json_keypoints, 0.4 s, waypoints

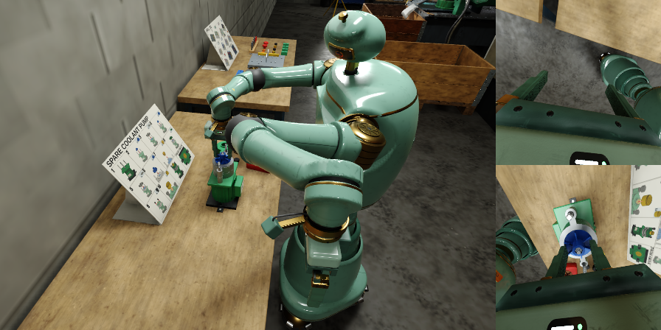R 466 53 216, 1 0 -100, 100 -6 1, 42. L 205 580 360, 0 0 -100, 0 -100 0, 110. Base. Camera 299 899 853, 7 -78 -63, -99 -10 2
{"right": {"points": [465.1, 53.3, 335.7, 435.1, 55.4, 215.5, 496.6, 51.4, 215.9]}, "left": {"points": [205.3, 580.2, 479.8, 205.2, 514.9, 360.0, 205.2, 644.9, 359.7]}, "base": [0.0, 0.0, 0.000]}

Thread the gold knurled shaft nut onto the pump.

{"right": {"points": [464.6, 53.1, 343.5, 434.8, 55.3, 223.3, 496.3, 51.4, 223.7]}, "left": {"points": [205.2, 580.3, 479.9, 205.1, 515.0, 360.1, 205.0, 645.0, 359.8]}, "base": [0.0, 0.2, 0.000]}
